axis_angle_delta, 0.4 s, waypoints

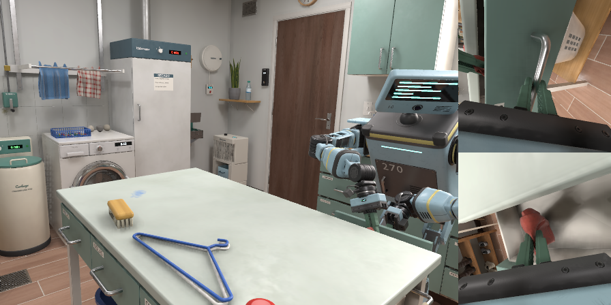R 598 120 830, 25 45 -85, 2 -88 -47, 6. L 470 99 757, 86 1 -51, -51 -1 -86, 12. Base. Camera 1658 602 1300, -63 -75 -20, -77 64 3

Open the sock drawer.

right position: -0.1 -1.9 -1.9; rotation: 0.96 0.10 -0.25 0.1; gripper: 0.3
left position: -0.8 0.0 0.3; rotation: 0.71 0.28 -0.64 0.5; gripper: 0.0
base: 0.0 0.0 0.0
